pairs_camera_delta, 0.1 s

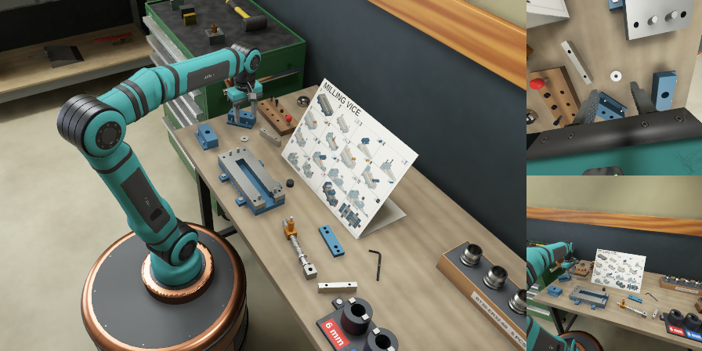R -61 -202 1522, -1 72 69, -85 36 -39, 56. Camera 1842, 1 -72 -70

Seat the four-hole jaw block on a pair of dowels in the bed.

position x=-13 y=-46 z=+66 rotation rx=+0.7 ry=-20.4 rz=-19.1
